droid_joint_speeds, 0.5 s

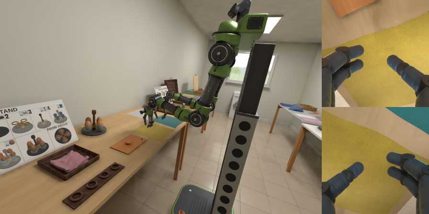R joints -11 4 99 13 -65 161, 546 -112 915, 0 0 -100, -88 -47 0, 33, tips 0 -26 145, 12 24 146, -12 25 146. L joints -10 4 99 12 -64 162, 547 120 914, 1 0 -100, 90 -44 1, 33, tips 0 26 145, 12 -25 147, -12 -24 147. Torso joints 728. Base. Camera 2 1130 1381, 39 -88 -26, -90 -43 11

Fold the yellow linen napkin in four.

[0.00, -0.03, -0.10, -0.06, 0.12, 0.07, 0.74, 0.000, 0.000, 0.000, 0.000, 0.000, 0.000, 0.000, 0.000, 0.000, -0.03, 0.00, -0.12, -0.08, 0.13, 0.11, 0.74, 0.000, 0.000, 0.000, 0.000, 0.000, 0.000, 0.000, 0.000, 0.000, 0.000, 0.000, 0.000, 0.000]
